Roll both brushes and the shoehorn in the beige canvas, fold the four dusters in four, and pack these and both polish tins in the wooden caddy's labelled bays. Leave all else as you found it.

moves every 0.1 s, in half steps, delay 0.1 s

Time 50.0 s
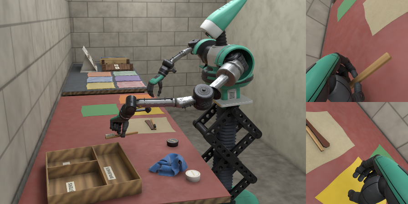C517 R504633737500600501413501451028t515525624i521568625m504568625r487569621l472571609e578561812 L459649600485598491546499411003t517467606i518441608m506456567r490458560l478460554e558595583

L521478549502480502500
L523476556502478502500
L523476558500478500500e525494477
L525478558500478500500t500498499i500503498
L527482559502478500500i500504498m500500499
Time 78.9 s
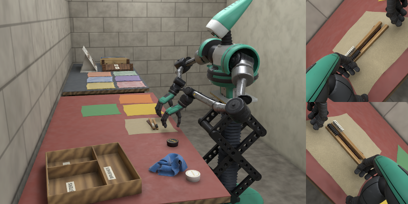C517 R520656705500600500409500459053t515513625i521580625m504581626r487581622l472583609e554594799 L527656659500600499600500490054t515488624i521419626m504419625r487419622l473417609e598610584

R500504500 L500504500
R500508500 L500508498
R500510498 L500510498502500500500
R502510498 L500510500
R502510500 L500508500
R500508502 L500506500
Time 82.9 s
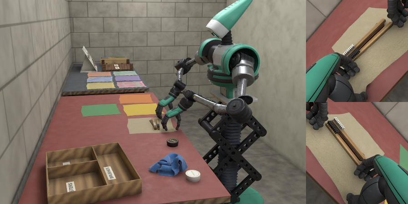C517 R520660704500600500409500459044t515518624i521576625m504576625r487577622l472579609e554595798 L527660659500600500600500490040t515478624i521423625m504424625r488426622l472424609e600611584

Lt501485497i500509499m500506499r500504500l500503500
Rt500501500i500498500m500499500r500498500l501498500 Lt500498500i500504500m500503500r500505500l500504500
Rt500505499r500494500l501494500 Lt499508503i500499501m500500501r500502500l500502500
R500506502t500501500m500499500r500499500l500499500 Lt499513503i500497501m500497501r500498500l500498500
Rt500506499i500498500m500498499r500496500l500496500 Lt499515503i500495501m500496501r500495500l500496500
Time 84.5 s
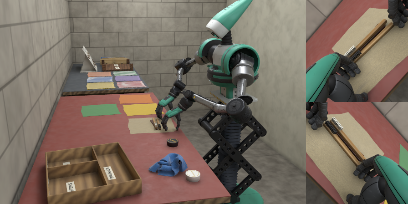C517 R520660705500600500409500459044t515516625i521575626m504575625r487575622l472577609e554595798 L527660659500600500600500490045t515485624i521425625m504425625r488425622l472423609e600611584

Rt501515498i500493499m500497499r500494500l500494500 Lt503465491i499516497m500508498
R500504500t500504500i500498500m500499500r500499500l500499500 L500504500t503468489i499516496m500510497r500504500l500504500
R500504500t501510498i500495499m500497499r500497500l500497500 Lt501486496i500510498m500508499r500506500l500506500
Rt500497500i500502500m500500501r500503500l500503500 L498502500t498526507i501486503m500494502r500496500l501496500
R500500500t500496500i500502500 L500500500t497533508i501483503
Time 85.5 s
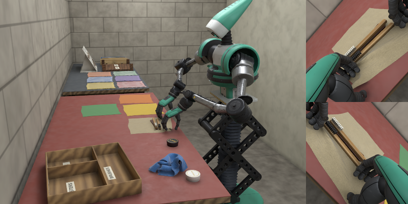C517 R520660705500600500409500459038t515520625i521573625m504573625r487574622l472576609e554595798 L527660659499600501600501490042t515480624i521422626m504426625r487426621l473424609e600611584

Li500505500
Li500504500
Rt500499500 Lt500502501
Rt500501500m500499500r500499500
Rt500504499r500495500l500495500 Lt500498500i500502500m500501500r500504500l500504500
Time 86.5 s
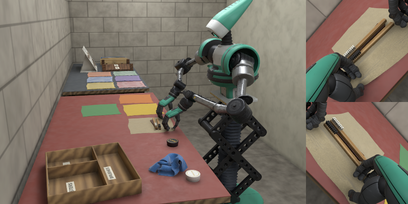C517 R520661705500600500409500459021t516532622i521567624m504569624r487568622l472569610e554596798 L527660659500600500600501490007t516459620i520440623m504434624r488434621l472432609e600611584

Rt501514495i499492498m500494499r500497500l500497500 L500504500m500497502
R500502500t500503500i500497500r500497500l500497500 Lt499515504m500496502
R500504500t499496502i500500501m500498501r500497500l500497500 Li501493501
Rt499492503i500503501r500497500l500497500 Lt500506501m500498501
R500506500t499493503i500503501r500497500l500497500 Li501495501
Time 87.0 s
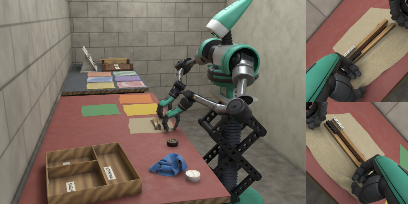C517 R520661704499600500409499459008t516539621i521560623m504563624r487563622l472565610e554596798 L527660659499600501600501490026t515472624i521431625m504431625r487431621l472429609e600611584

Rt500495502i500503501 Lt500506501i500497501m500499501
Rt500495502i500503501m500501501r500499500
Rt500492502i500505501m500503501r500503500l500503500 Lt500505501i500499500
R500506502t499489502i500506501m500505501r500507500l501507500 L500506498
Rt499488502i500506501r500507500l501507500
R502506502t499488502i501506501m500505501 Lt499504501i500501500
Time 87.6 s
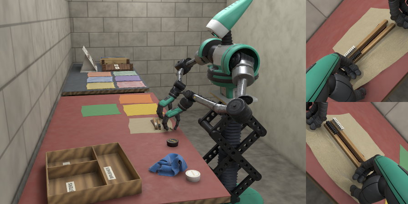C517 R520661704499600500409499459017t515534623i521565624m504566624r487566622l472568610e554596798 L527660659499600501600501490029t515475624i521430626m504431626r487431621l472429609e600611584

R502504502t500489502i501505501 L502504500
Rt500490502i501504501m499503501 Li500502500m499500500
Rt500491502i500502501m499502501
Rt500492502
Rm500500501
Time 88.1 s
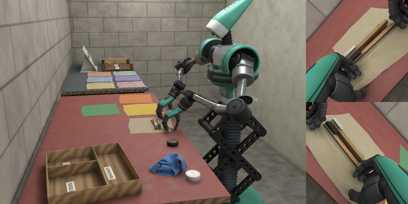C517 R520660704500600500409500459029t515526624i521570626m504570625r487568622l473570610e554596798 L527660659499600501600501490029t515475625i521432625m503431626r487431621l472429609e600611584

Rt500493501 Lm501500500
Ri500498500
Rt500495501m500499500r500499500 Lt500502501i500501500m501501500l500501500
Rt500506499i500496499m500497499r500495500l500496500 Lt500497499i500502499m500502499r500505500l500506500
Rt501519495i499491497m501494498l500494500 L500506498t501488497i500506499m500504499r500507500l500507500
R502506502t503529490i499486496m501492497r500495500 Lt502480494i499510497m500506498r500507500
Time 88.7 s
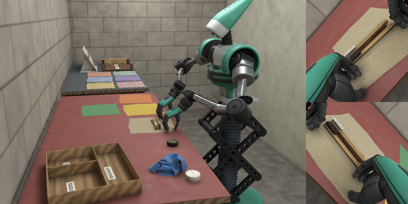C517 R520660704500600500409500459022t515529624i521565625m504567625r487565622l473567610e554596798 L527660659500600501600500490024t515473624i521435625m504433625r487435621l472434609e600611584

R498504500t503525491i499488497m500493498 L498504500t502478493i499511497m500506498
Rt503522490i500487496m500492498r500498500l500498500 Lt504470486i499516494m500509497r500502500l500502500
Rt502515493r500497500l500497500 L500502500t503476487i500514494m500508497r500502500l500502500
R500502502t501511496i500490497r500497500l500497500 Lt502483492i500512496m500505499r500502500l500503500
R500504502t500505499i499492498m500497500r500496500l500496500 L500504500t501490496i500510497m500502500r500503500l500503500
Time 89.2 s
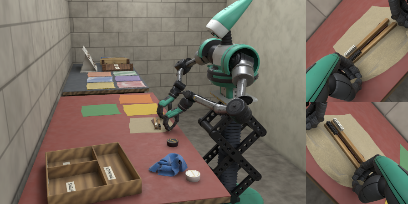C517 R520661704500600500409500459000t517547619i521560624m504559623r487560622l473562610e554596798 L527660659499600500600501490000t517453619i521441623m504442622r488440621l472438609e600611584

Rt499500501i499494499m500498501 Lt500497500i499507499m500501501r500503500l500503500
R500506502t499497502i500496500m500499501r500497500l500497500 L500506500t500500501i499505499m500500501r500503500l500503500
Rt499495503i500497500 Lt499503502i500503500r500503500
Rt499495503i500498500r500498500l500498500 Lt500504502i500502500m500500501l501502500
Rt499496501m500501500l500499500 Lt500504502i500501500m500499501r500501500
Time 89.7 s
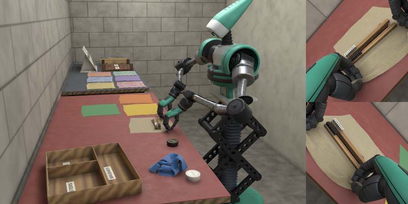C517 R519661704499600499409499459001t516542622i521558624m504558624r487556622l472558610e554596798 L526660659499600501600501490000t516458621i521443624m504442624r488444621l472442609e600611584

R502506502t499494501i500502500r500503500l500503500 L502506498t500506502i500498501m500498501r500497500l500498500
Rt499491502i500504501m500503501r500506500l500506500 Lt499508502i500496501m500497501r500494500l500494500
R502504502t500494502i500502501m500501501r500504500l500504500 Lt499506502m500498501r500496500l500496500
Rt500498501r500497500l500497500 Li500498501m500500501
Rt501506499i500497499m500498500 Lt500499500r500505500l500504500
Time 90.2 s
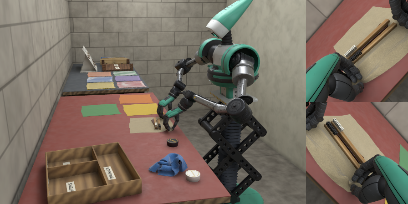C517 R520660704500600500409499459007t515538623i521559625m504560625r487559622l472561610e554596798 L527660659499600501600501490006t516462623i521441624m504441625r487440621l472438609e600611584

Rt501512496i500493498m500496499 L500504500t500493498i500503500m500501500l500505500
Rt501510497i500494498m500497499r500498500l500498499 Lt501488496i500506498m500503499
Rt502516493i500491496m500496498r500498500 L500506498t502480492i500510496m500505498r500502500
Rt502519492i499489496m500495498l500499500 Lt503479490i499512495m500506497l500501500
Rt504530482i499482492m500492496 Lt505469481i499519491m501508496r500501500l500501500
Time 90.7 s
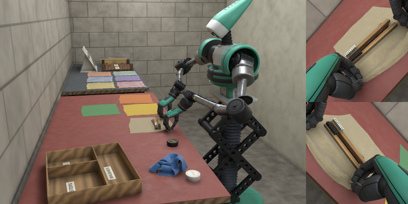C517 R520661705500600500409499459000t516544622i521557624m504556623r487554622l472557609e554596798 L527660659499600501600501490000t515455622i521443624m504444623r487445621l472443609e600611584

Rt505534478i499479490m501491496l500499500 Lt506467479i499521490m501509496r500501500
R500506500t505534478i498477490r500499500l500498500 Lt506468479r500501500l500501500
Li497521490r500501500l500501500
Ri500476489m500492496 L500506500t508468479i500523490m500509496r500501500l500501500
R500504500t506534478m500491496r500499500l500499500 Lr500501500l500501500
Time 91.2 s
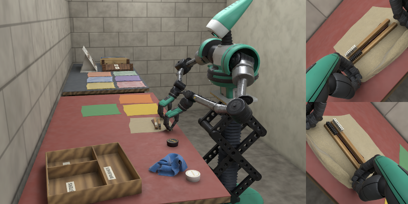C517 R520661705499600500409499459000t516546621i521558625m504554623r487553622l472555609e554596798 L527660659499600501600501490000t515452620i522444624m504445624r487446621l472444609e600611584

Lm500510495r500501500l500501500
Rr500499500 L502506500i497522489m501511495r500502500l500502500
Ri498475489m501491496r500499500l500499500 Lt507467478
hold
Rt506535477
Ri497475488m501491496r500499500l501499500
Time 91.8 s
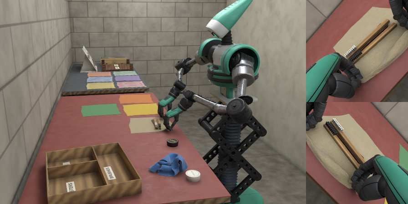C517 R520660705499600500409499459000t516546621i522557625m505553624r487551622l472553609e554596799 L527660659499600501600501490000t514452620i521444624m505445624r487449621l472447609e600611584

hold
R500504500m500490495 L501504496
R500500500m500490495 L499500496
R498496500 L496494497
R496488499t506535477r500499500 L494486499
R496482499 L494480499
R496480499500500498500i496474487 L494478499498500498500
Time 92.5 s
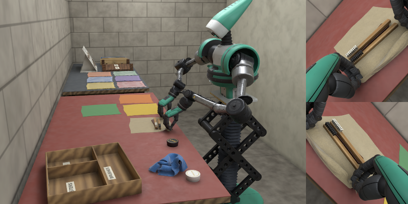C517 R519659705500600500409500459000t516547621i523558626m504553624r487550622l473553609e554595799 L526658658500600501600501490000t514452620i521444624m505445624r487449621l472447609e599611584

R494480499 L492480498
R492482498 L490480498
R490484500500500498500 L489482496500500498500
R486484499503500495500 L486482497499500496500
R484486497504500493500 L484486497499500494500
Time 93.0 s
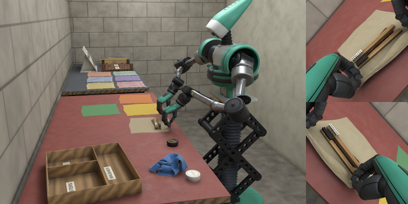C517 R517654705502600501409502459000t516547621i523558626m504553624r487550622l473553609e552593798 L523653658502600500600498490000t514452620i521444624m505445624r487449621l472447609e595610584

R482490496504500491500 L480488496500500492500
R480492498504500491500 L478490496498500489500
R480494496504498491500 L478492496498500489500
R480494496504500491500 L478494496500500492500t507468479
R480496496504500491500 L478494496500500492500
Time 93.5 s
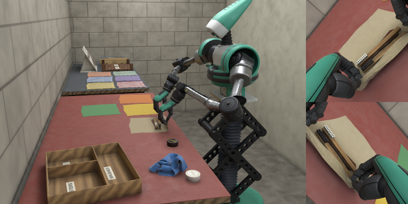C517 R512652704511599504410512459000t516548621i523558626m504553624r487550622l473553609e548592795 L518650657510599499599490490000t514452620i521444625m505445624r487449621l472447609e589610587

R480498496506500491500 L478496496498500489500
R478500498506500491500 L476498495498500489500i498523489
R480500496504500491500 L476502497500500490500
R480502498504500493500 L478502498500498490500
R480504496504500493500 L478502496498498489500
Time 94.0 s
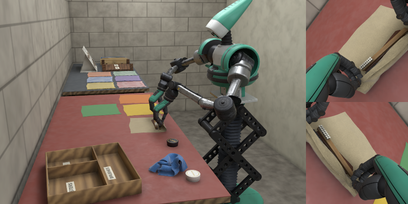C517 R507651703520598509411522460000t516548621i523558626m504553624r487550622l473553609e544592790 L512650656520598498597480490000t515452621i523444625m505445624r487449621l472447609e583610591

R482504496504500491500 L480502496498500489500
R484502497504500493500 L484504497500500492500
R488500498503500496500 L486502499501500494500
R494500499500500498500e493492494 Lm500512494
L498500500
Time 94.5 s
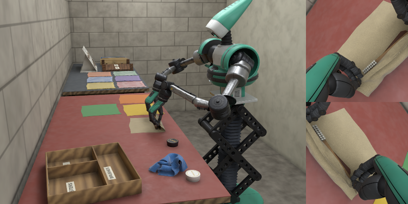C517 R503652702526596512413528460000t516548621i523558626m504553624r487550622l473553609e541592787 L508651655528596497596472491000t515452621i523444625m505444624r487449621l472447609e578610594

hold
hold
hold
R498500500
R496500499500500498500 L496500499498500498500
R494500499 L492500498499500496500
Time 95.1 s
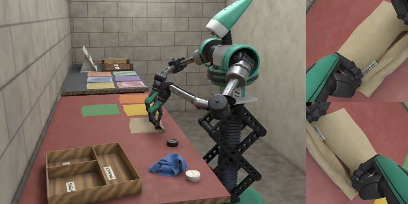C517 R503652702526596512413529461000t516548621i523558626m504553624r487550622l473553609e541591787 L508651655528596497596472491000t515451621i523444625m504445624r487449621l472447609e578609594

R490500498503500496500 L490500498499500496500
R488500500503500496500 L490500498499500496500
R488500500503500496500 L490500498501500496500
R490500500501500496500 L490500498501500496500
R488500500501500496500 L488500498499500496500
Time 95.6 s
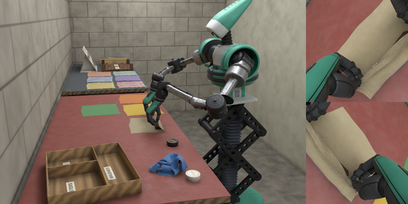C517 R500653702529595513414532461000t516548621i523558626m504553624r487550622l473553609e539591784 L505651655532595497594468491000t515451621i523444625m504445624r487449621l472447609e575609596

R488500500503500496500 L488500498499500494500
R488500498503500496500 L491502496499500494500
R488502498503500496500 L491502496499500496500
R488502500503500496500 L490502498499500496500
R490502500501500496500 L490504498
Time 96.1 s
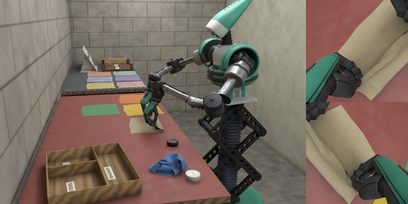C517 R497653702533593515415536462000t516548621i523558626m504553624r487550622l473553609e537591781 L503651654537593496592463491000t515451620i523444625m504445624r487449621l472447609e572608598

R490502500501500496500 L490504498501500496500
R488504500 L490504498
R488504500502500498500 L490504498500500498500
R490504498503500496500 L493506496498500498500
R490504498 L492506498498500498500
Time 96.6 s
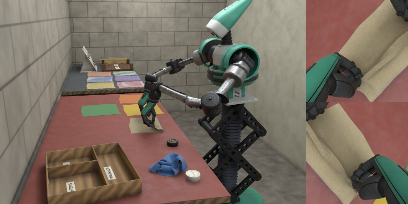C517 R494654701536592517416540462000t516548621i523558626m504553624r487550622l473553609e536592778 L500653653540592496591460491000t515451620i523444625m504445624r487449621l472447609e570608600

R490506500500500498500 L490506498498500498500
R490506500500500498500 L492506498500500498500
R492504498500498498500 L494506499500500498500
R494502499 L495504497500500498500
R498502502500500498500
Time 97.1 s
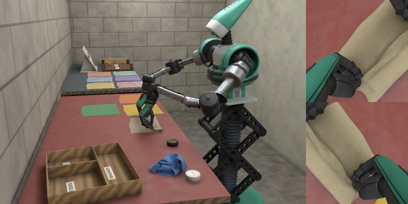C517 R491655701538591517417542462000t516548621i523558626m504553624r487550622l473553609e535592776 L498654653542591496590458491000t515451620i523444625m504445624r487449621l472447609e568608602

R500500502
hold
hold
Rt505533478i496473487 Li496523489
Rt503523486i497480491m500495497r500504500l499503500 Lt505478486i496516492m500507496r500497501l500497500
Rt501501499i498495497m500505500r500511500l499509500 Lt502500499i498502498m500497499r500490501l500492500
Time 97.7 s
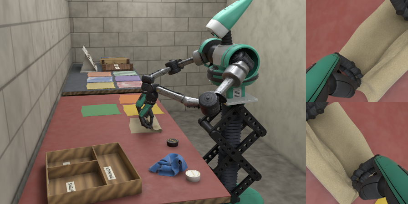C517 R491655701539590517418543462000t516548621i524558626m504553624r487551622l473553609e535592776 L498654653542591496590458491000t514451620i521444625m504445624r487448622l472446609e568608602

Rt499481503i498507499m500513501r500515500l500513500 L500498500t501519504i500491500m500489501r500485500l500489500
Rt498477504i496509499m500514501r501510499l500510500 Lt502524504i501489500m500488501r500489499l500488500
Rt499476503i498510500m500510501r500508500l500509500 Lt502523504i500489501m500491501r500492499
Rt499490501i499505500m500504500 Lt500510501i500495501m500497500l501495500
Rt500498500i500501500m501500500 Lt500502500i500499500
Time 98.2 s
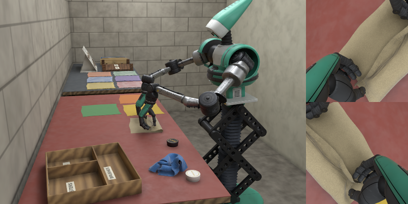C517 R491655701539590518418543462029t515524624i521568625m504568625r488567622l472568609e535592776 L498654653542591496590458491029t515475624i521431625m504432625r487433621l472432609e568608602

Rt500502500m500499500 Li500501500
R498498498 Ll500499500
L500500502t500499500
L498498502
R498498498
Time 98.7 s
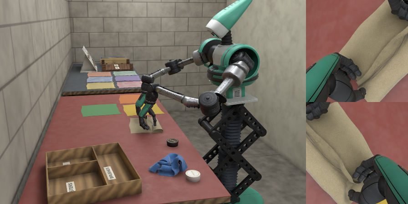C517 R491655701539590518418543462027t515526624i521568625m504567625r487567622l472569609e535592775 L497654653542591496590458491027t515474624i521432625m504432625r487432621l473430609e568608602

R498496498 L498498502
hold
hold
R500498500t500497500i500503500m500503500r500504500l501504500 L500498500t500503500i500497500m500497500r500497500l500497500
R500494500500500502500t500491500i500508500m500509500r500509500l501509500 L500494500t500509500i500492500m500492500r500492500l500491500
R500488500499500506500t500489500i500511500m500512500r500512500l501511500 L500488498499500504500t500512500i500489500m500489500r500489500l500489500
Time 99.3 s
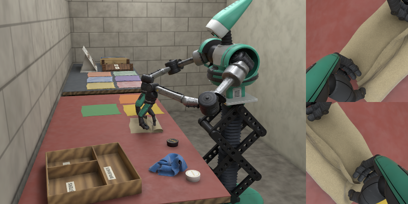C517 R491655701539591518418543462030t515525624i521569625m504569625r487570622l472572609e535592775 L497654653542591496590458491030t515475624i521431625m504431625r487430621l473428609e568607602

R502482502496500507500t500491500l500508500 L502480498500500508500t500509500
R501476504496500507500 L503476496500500508500
R503472507496500509500r500501500 L503474495500500510500e508490479
R502472509496500511500 L503472495502500513500l500499500
R504472511493500513500 L508470491501500515500
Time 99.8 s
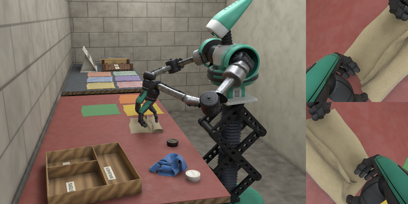C517 R490649702531594515415534461050t515514624i521579625m504580625r487580622l473581609e536590780 L497648652535594496593465491050t515486624i521421625m504421625r487420621l473419609e570606598

R505472513493500515500 L510472490501502515500
R507474516492500517500 L511474486503502517500
R506478520492500517500 L513478484502500519500
R508480520492500517500 L514480482502500521500
R508482520492500517500 L513482484500500518500
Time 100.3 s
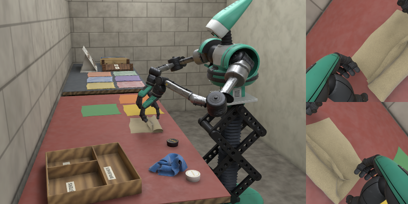C517 R491642706517598508411518459051t515514624i521579625m504580625r487580622l473581609e542588790 L499642649519598498598481490050t515486624i521421625m504421625r487420621l473418609e578605590

R505486515493500513500 L511484488501500515500
R504490511496500509500 L508490491500500508500
L503496495501500504500
L500498498
hold
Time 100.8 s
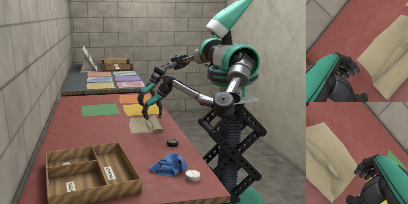C517 R492640708507600504409508459051t515514624i521579625m504580625r487580622l473581609e546587795 L501639646509600499599491490050t515486624i521421625m504421625r487420621l473418609e583605586

hold
R492500498498500500500t500501500 L491502502t500499500l500501500
R485502495498500502500m500499500 L481504504500500502500
R475504491e490498490 L470506506
R467508489499502504500e487500485 L462508507501500504500
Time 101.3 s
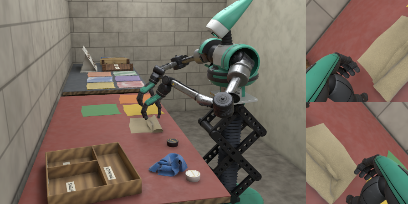C517 R490640707507600503409507459050t515515624i521579625m504579625r487580622l473581609e544587793 L498639647508600499599492490050t515485624i521421625m504421625r487420621l472419609e580605588

R462508488497502505500 L456508507501500506500
R462508486497500505500 L453510509
R462508486 L453510511501500504500
R462510486497500504500 L453510509501500506500
R462514486497500505500 L453512509500498508500
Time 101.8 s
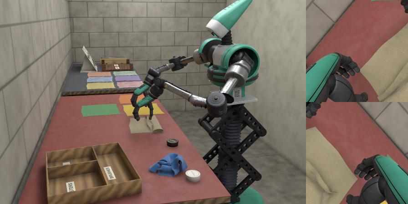C517 R479643704504600501409504459049t515515624i521579625m504579625r487580622l473581609e541589788 L485642650504600500599496490049t515485624i521421625m504421625r487420621l472419609e573606595

R466518487497500505500 L455516509500498508500
R471526490 L461524510
R475532493 L467532510
R483536494500500502500 L476538509
R490536498 L484540507
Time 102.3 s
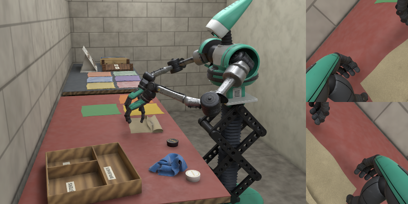C517 R471649701501600500409501459049t515515624i521579625m504579625r487580622l473581609e539593782 L474649652501600500600499491049t515485624i521421625m504421625r487420621l472419609e569608602

R494528499 L493532505
R496518499 L495520505
R500510500 L498510502
hold
R500498500 L502500500
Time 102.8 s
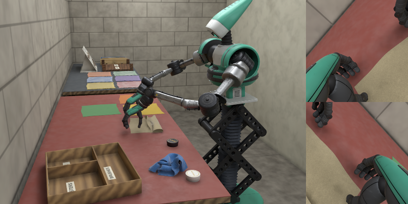C517 R469656701500600500409500459049t515515624i521579625m504579625r487580622l473581609e539594781 L472655653500600500600500491049t515485624i521421625m504421625r487420621l472419609e569610604

hold
hold
hold
R500502500 L500502500
R500504500500500498500 L500504500500502498500
R500508500501500496500 L500508500501502496500
